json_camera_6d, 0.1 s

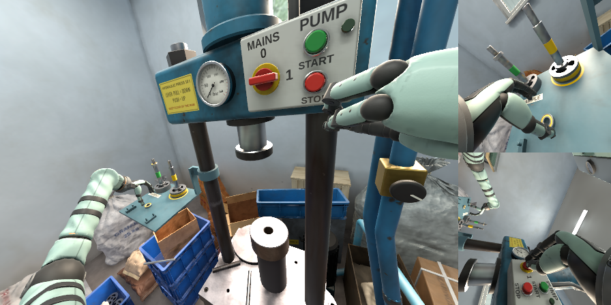R 106 -31 148, -2 -11 99, -92 -38 -6, 0, tips 11 35 104, 18 42 105, 4 42 105. L -372 201 696, 28 87 41, -5 44 -90, 68, tips 13 1 105, 18 -79 106, 3 -79 105. Base. Head 43 10. Camera 1311, -16 -93 -34
{"right": {"position": [0.106, -0.031, 0.148], "rotation": [-0.383, 0.918, 0.099, -0.924, -0.379, -0.058], "gripper": 0.000, "thumb": [0.011, 0.035, 0.104], "index": [0.018, 0.042, 0.105], "middle": [0.004, 0.042, 0.105]}, "left": {"position": [-0.372, 0.201, 0.696], "rotation": [0.958, -0.234, -0.168, -0.050, 0.439, -0.897], "gripper": 0.068, "thumb": [0.013, 0.001, 0.105], "index": [0.018, -0.079, 0.106], "middle": [0.003, -0.079, 0.105]}, "base": [0.000, 0.000, 0.000], "head": [0.754, 0.168]}

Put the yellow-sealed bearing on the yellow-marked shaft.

{"right": {"position": [0.106, -0.031, 0.148], "rotation": [-0.383, 0.918, 0.099, -0.924, -0.379, -0.057], "gripper": 0.000, "thumb": [0.012, 0.038, 0.103], "index": [0.017, 0.039, 0.104], "middle": [0.004, 0.041, 0.105]}, "left": {"position": [-0.382, 0.207, 0.695], "rotation": [0.968, -0.106, -0.229, -0.175, 0.375, -0.910], "gripper": 0.068, "thumb": [0.012, 0.001, 0.105], "index": [0.018, -0.079, 0.105], "middle": [0.003, -0.079, 0.105]}, "base": [0.000, 0.000, 0.000], "head": [0.752, 0.170]}
